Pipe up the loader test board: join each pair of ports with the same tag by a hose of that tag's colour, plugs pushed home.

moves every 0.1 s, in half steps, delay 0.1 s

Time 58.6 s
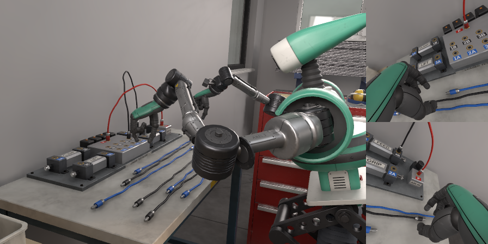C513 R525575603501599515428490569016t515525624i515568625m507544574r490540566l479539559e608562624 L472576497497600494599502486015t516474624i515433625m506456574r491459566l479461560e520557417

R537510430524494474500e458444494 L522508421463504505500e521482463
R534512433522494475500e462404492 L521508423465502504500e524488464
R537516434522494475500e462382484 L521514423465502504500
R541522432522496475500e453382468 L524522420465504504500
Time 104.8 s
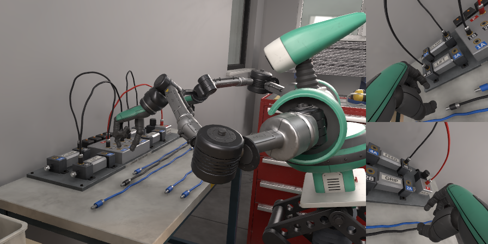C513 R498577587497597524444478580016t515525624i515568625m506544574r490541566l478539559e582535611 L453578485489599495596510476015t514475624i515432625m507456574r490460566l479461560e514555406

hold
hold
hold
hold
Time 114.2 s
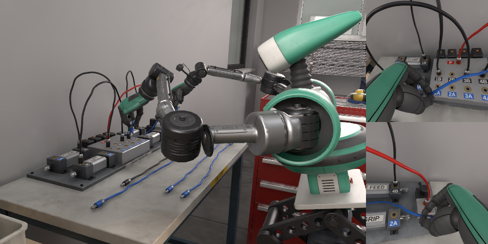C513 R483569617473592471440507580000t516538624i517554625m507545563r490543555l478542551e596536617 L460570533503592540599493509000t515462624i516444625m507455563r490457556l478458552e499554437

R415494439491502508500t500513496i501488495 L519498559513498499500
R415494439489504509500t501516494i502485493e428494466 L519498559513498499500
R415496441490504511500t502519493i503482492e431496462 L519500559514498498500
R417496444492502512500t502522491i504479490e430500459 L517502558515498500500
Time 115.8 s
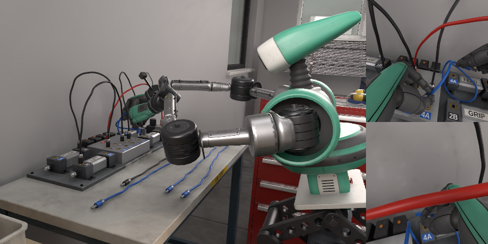C513 R440576594449578463441499581000t514540624i517554625m507545563r490543555l478542551e564542599 L460578565493577563599500511000t515462624i516444625m507455563r490457556l478458551e500563454

L502498499
R504496500499500498500 L503494497
R512490502498500496500 L506488493497500497500
R520480502497500493500 L510478489491500495500
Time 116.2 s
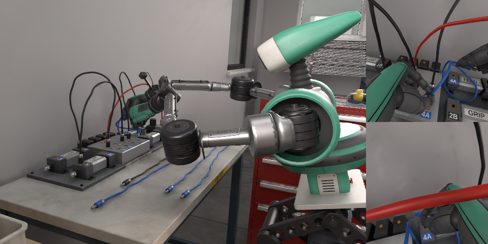C513 R441575594450578463441500581000t514540624i517554625m507545563r490543555l478542551e565541600 L460577564494578562599500511000t515462624i516444625m507455563r490457556l478458551e500562454

R528474503498500490500 L515470485488500492500
R535468506498500486500 L517464479485502491500
R541466509497500484500 L516462476483502490500e495462504
R548470514498498486500t502513495i502486495 L512462468478502490500t501487495i502512495
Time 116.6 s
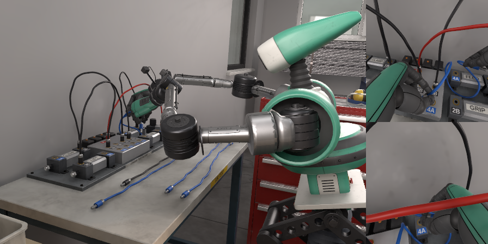C513 R447569595456581462442507581000t514540624i517554625m507545563r490543555l478542551e569537602 L464571560498583555599495510000t515462624i516444625m507455563r490457556l478458551e499556455

R553478523502498488500t503516494i503483493 L509464459477504492500t501488496i502511496
R558486534503498492500t503519492i503480491 L502468449474506496500t501487495i502512495
R563492540504496494500t502522490i502478489e555488535 L493474440471508499500t501488496i502511496
R567498545504496494500t500521491i498482491 L491478434470508500500t501485495i502513495
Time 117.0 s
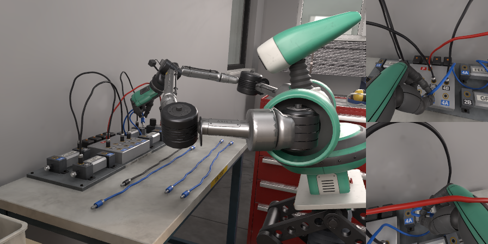C513 R461566602463585462441510580000t515540624i519553625m507545563r490543555l478542551e578535609 L464564548504593537600493507000t515462624i516444625m507455563r490457556l478458551e498549453

R571500548507496495500t502517493i501484493 L489480430468508501500t501487496i502512496
R573502547507496495500t503515494i502486494 L490480432468510501500
R571500548507494495500t502513495i501489495 L489482435468510501500t501488496i502511496
R572498545508492494500 L495488439468510501500t502484494i503514494
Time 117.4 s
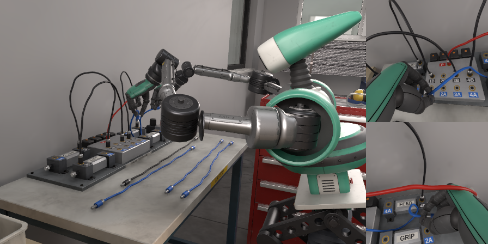C513 R475566611466588465439508579000t515539624i519552625m507545563r490543555l478542551e592536616 L462561535504599516600495502000t515462624i516445625m507455563r490457556l478458551e498544448

R573498543508492494500t503516494i502486494 L500494444468512503500t501487496i502512496
R575496542510490493500t502514495i501487495 L505500450469512505500e503482477
R577490543512488493500t502517493i501484493 L510504452470512506500e503480477
R583484547510488493500t502520492i501482492 L515506454470514506500e504480474
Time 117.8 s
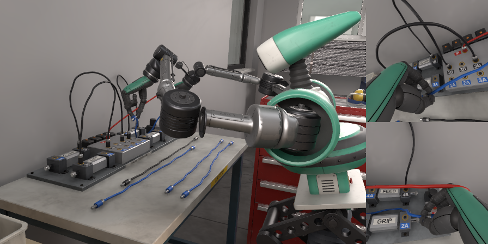C513 R489568618476592470433506574000t514539624i518553625m507545563r490543555l478542551e604538620 L461560521502600493600498495000t515462625i516445625m507455563r490457556l478458551e499540443

R586476554510492498500t504523490i504479490 L519506457472514506500t501486495e506474473
R585468557508496503500t505525489i505477488 L521500463474510505500e508470477
R581460557506500508500t504528487i503475486 L522498469476508506500e508470479
R557490526502496506500 L516500478482508503500t502483494i503515494e506480484
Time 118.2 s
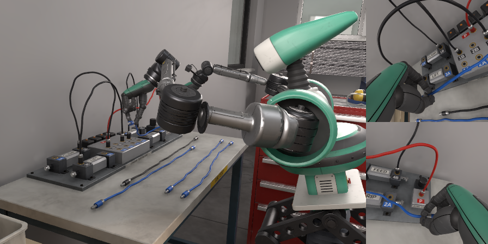C513 R509565628484596477427504568000t513539624i517552625m507545562r490543555l478542551e617539621 L464562511495596471599501485000t515462625i516445625m507455563r490457556l478458551e500534438

R523504512503498501500t504525489i504478489 L499508483489504500500t501486495i502512495e504488489
R502504504t504522491i503480491
Rt503514495i502488495 L496502495
R502498499500500500500t502513495i501489495
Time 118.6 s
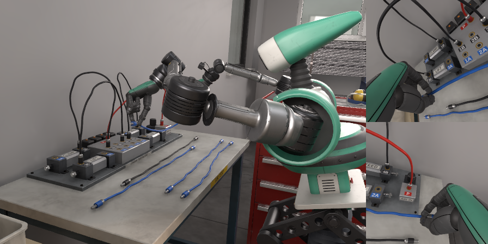C513 R511566630485596478426503567000t514539624i517552625m507545563r490543555l478542551e621541621 L464563509494594466599500483000t515462624i516444625m507455563r490457556l478458551e501533436

Rt502514495 L504496500
L503498501
hold
Ri502488496
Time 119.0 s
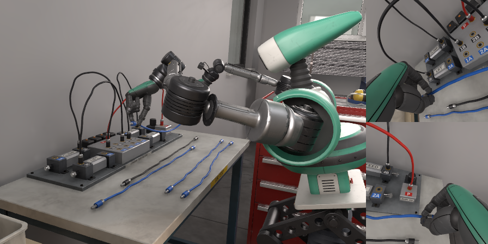C513 R512566630484596478426503567000t513539624i517552625m507545563r490543555l478542551e621540621 L464563508494594466599500483000t515462624i516444625m507455563r490457556l478458551e501533436

hold
hold
hold
hold
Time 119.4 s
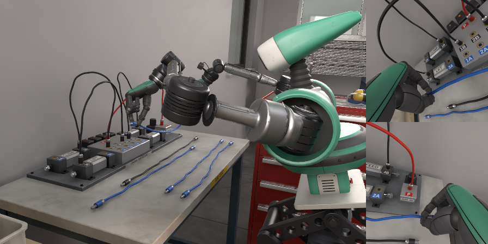C513 R512566630484596478426503567000t513539624i517551625m507545563r490543555l478542551e620540621 L464563508494594466599500483000t515462624i516444625m507455563r490457556l478458551e501533436

hold
hold
hold
hold
